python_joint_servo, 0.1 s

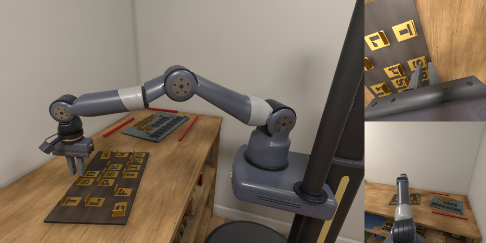R joints -28 73 23 -1 81 101, 666 318 52, 5 1 -100, 96 29 5, 17. Torso joints 503. Base. Camera 161 730 468, 29 -88 -39, -95 -32 1
arm.servo_j([-0.487, 1.278, 0.399, -0.013, 1.411, 1.765])
arm.gripper.move(0.017)
torso.move(0.503)
base.move(0.000, 0.000, 0.000)

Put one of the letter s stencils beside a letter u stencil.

arm.servo_j([-0.487, 1.274, 0.405, -0.013, 1.408, 1.765])
